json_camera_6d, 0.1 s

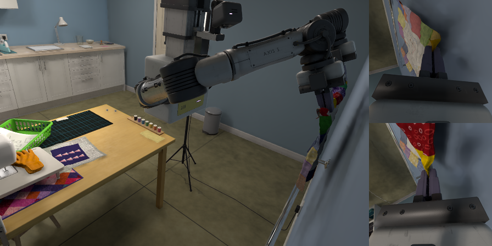R 362 -41 575, 31 94 15, 73 -13 -67, 2. L 498 -141 717, 31 94 14, 73 -14 -67, 2. Base. Camera 946, 9 -89 -46
{"right": {"position": [0.362, -0.041, 0.575], "rotation": [0.614, -0.312, 0.725, 0.728, -0.132, -0.673], "gripper": 0.002}, "left": {"position": [0.498, -0.141, 0.717], "rotation": [0.615, -0.306, 0.727, 0.726, -0.140, -0.673], "gripper": 0.002}, "base": [0.000, 0.000, 0.000]}

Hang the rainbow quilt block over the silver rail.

{"right": {"position": [0.377, -0.026, 0.569], "rotation": [0.615, -0.310, 0.725, 0.726, -0.138, -0.674], "gripper": 0.000}, "left": {"position": [0.513, -0.126, 0.711], "rotation": [0.608, -0.309, 0.731, 0.731, -0.140, -0.668], "gripper": 0.000}, "base": [0.000, 0.000, 0.000]}
